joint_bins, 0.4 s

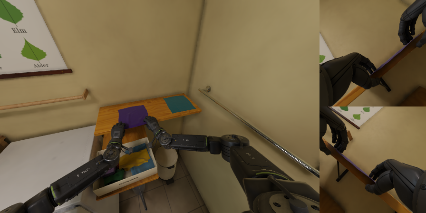R joints 50 42 -80 95 -49 -42 113, 638 -119 256, 78 21 -59, 57 15 81, 20, tips 13 24 104, 18 56 105, 3 57 105, -11 55 102, -24 56 92. L joints 50 27 -79 89 -44 -47 102, 641 22 255, 78 -21 -59, -58 15 -80, 21, tips 13 -24 104, 18 -57 105, 3 -58 105, -11 -55 103, -23 -56 92. Torso joints 804. Base. Head -20 35. Camera 137 -31 750, 76 -28 -58, -34 -94 0

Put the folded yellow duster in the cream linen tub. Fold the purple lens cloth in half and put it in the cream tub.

128 129 128 131 130 127 126 37 128 132 128 128 124 128 128 124 128 128 126 128 129 126 128 128 129 128 131 130 126 125 38 128 124 128 128 132 128 128 132 128 128 131 127 128 131 128 128 128 128 128 128 128
